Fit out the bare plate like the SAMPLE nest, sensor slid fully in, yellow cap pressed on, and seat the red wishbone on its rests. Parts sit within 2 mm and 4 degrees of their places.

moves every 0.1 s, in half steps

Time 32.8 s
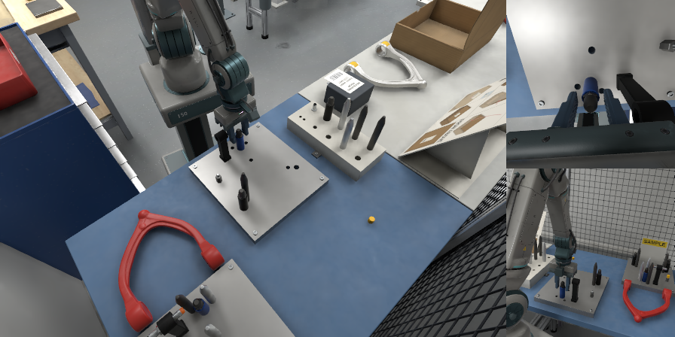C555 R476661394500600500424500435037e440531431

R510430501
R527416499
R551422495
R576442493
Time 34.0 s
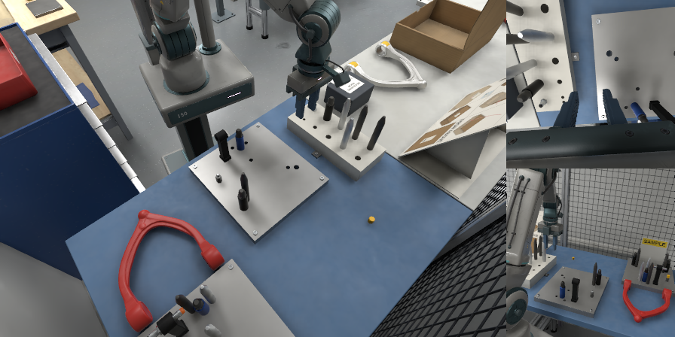C555 R523634389500600500424500435034e456536426

R603482488
R601484487
R590508489
R572546492501500498500
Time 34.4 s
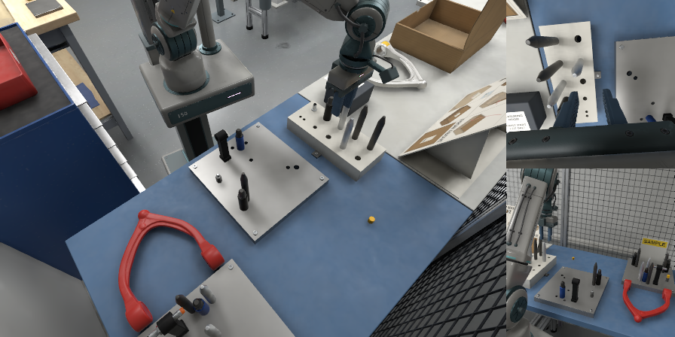C555 R547631386499600500424499435031e470546420

R547568494
R519568497
R504548501
R498522499
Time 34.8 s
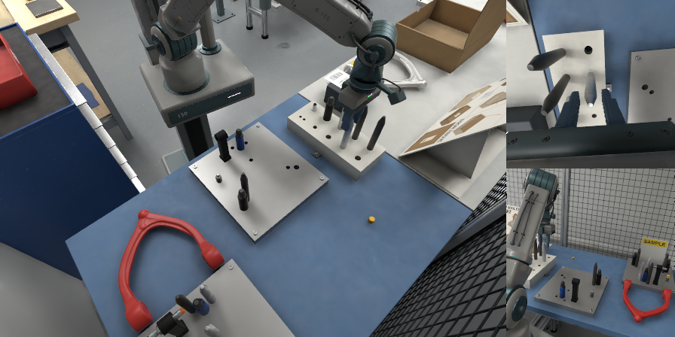C555 R553645386500600500424500435031e477553416

hold
hold
hold
R499498502
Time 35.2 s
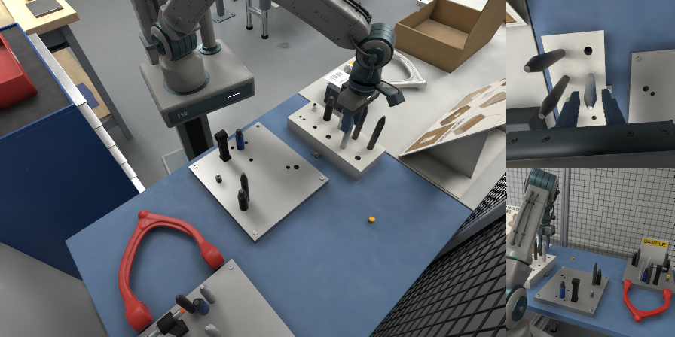C555 R553645386500600500424500435031e477553416

R497498503500502500469e495500495
hold
hold
hold
R500496500
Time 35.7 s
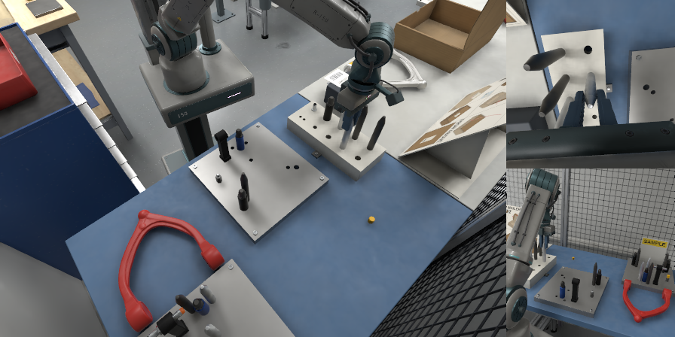C555 R553645386500600500423500436018e477553416

R500472500
R498442499
R492418500
R480410499
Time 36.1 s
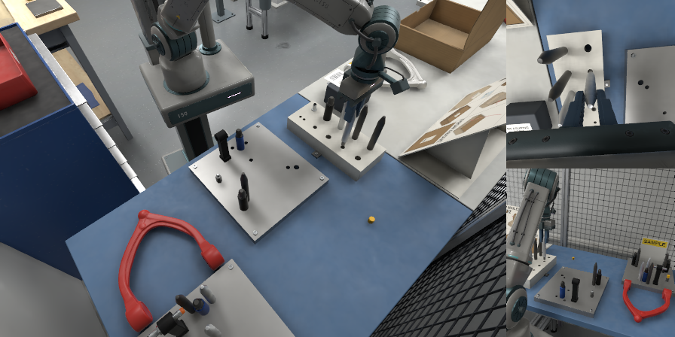C555 R552637386500600500423500436018e474550418

R449434497
R419468495
R404500495
R404516495
